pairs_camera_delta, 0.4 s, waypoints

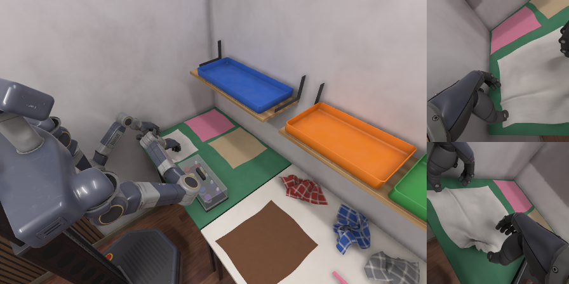R -242 65 1200, 5 71 70, 45 -64 62, 58, tips 15 10 124, 21 83 125, 4 83 125, -13 84 122, -27 86 109. L -367 -27 1312, 6 72 69, -61 58 -55, 59, tips 14 -9 124, 24 -83 125, 5 -84 125, -10 -40 66, -22 -40 59. Base. Camera 915, -6 -72 -69

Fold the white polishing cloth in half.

R: position x=+41 y=+1 z=+6 rotation rx=+2.0 ry=+12.9 rz=+15.1 thumb thumb_x=+0 thumb_y=+0 thumb_z=+0 index index_x=+0 index_y=+0 index_z=+0 middle middle_x=+0 middle_y=+0 middle_z=+0 ring ring_x=+0 ring_y=-1 ring_z=+0 little little_x=+0 little_y=+0 little_z=+0 | L: position x=+43 y=-20 z=+21 rotation rx=+0.6 ry=+9.0 rz=+8.3 grip=-1 thumb thumb_x=+1 thumb_y=-1 thumb_z=+1 index index_x=-1 index_y=+0 index_z=+0 middle middle_x=+0 middle_y=+0 middle_z=+0 ring ring_x=+0 ring_y=+0 ring_z=-1 little little_x=+0 little_y=+0 little_z=+0 | base forward=+0 left=+0 turn_left=+0.0
